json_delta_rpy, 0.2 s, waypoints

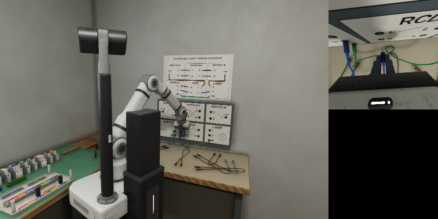R 45 -633 120, 10 -37 -92, -96 -27 0, 11. Base. Camera -730 605 556, 61 -78 -16, -79 -62 2

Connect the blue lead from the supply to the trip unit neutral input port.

{"arm": {"position": {"x": 1.1, "y": -3.3, "z": -0.9}, "rotation": {"roll": -0.2, "pitch": -0.4, "yaw": 0.0}, "grip": 0.00}, "base": {"forward": -0.1, "left": 0.0, "turn_left": 0.0}}
